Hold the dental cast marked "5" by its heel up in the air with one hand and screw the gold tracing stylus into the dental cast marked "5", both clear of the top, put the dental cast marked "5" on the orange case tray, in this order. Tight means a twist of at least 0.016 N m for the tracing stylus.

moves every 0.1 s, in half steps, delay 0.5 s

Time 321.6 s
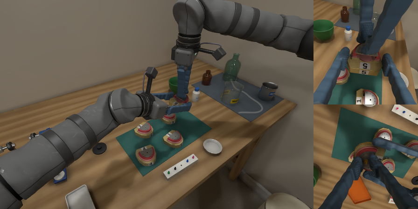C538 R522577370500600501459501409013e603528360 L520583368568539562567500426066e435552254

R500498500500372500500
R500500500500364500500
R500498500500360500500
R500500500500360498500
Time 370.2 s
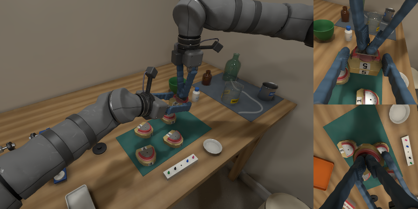C538 R522578369501600500525500403002e604520361 L520583368568539562567500426066e435552254

hold
hold
hold
hold
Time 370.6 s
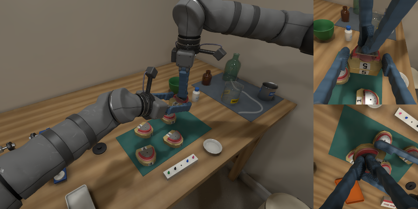C538 R522578369501600500470500405002e604524361 L520583368568539562567500426066e435552254

R500500500500500500510
R500500500500500500506
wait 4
R500500500500486500500
R500500500500460500500
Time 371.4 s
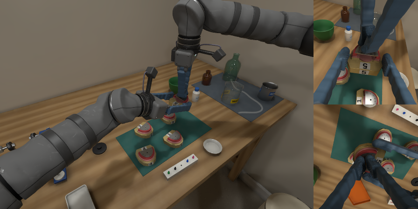C538 R522578369501600500460500408002e604525361 L520583368568539562567500426066e435552254

R500500500500428500500
R500500500500396500500
R500500500500376500500
R500500500500364500500
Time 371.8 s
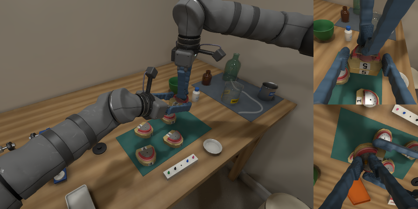C538 R522578369501600500460500408012e604525361 L520583368568539562567500426066e435552254

R500500500500360500500
R500500500500356500500
R500500500500356500500
R500500500498356498500
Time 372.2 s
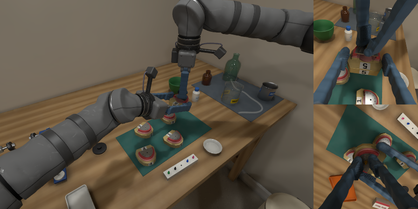C538 R522578369501600500491500400012e604523361 L520583368568539562567500426066e435552254

R500498500498366498500e500478498
R500500500498382498500
R500500500500412500500
R500500500500448500500
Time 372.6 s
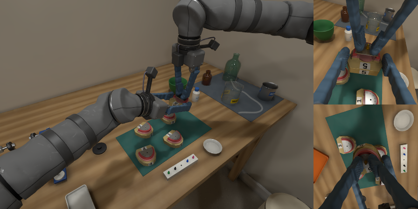C538 R522578369501600501561500421012e605517361 L520583368568539562567500426066e435552254

hold
hold
hold
hold
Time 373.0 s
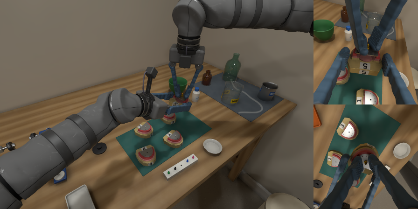C538 R522578369501600500599499483012e604513361 L520583368568539562567500426066e435552254

hold
R500500500500500500488
hold
hold
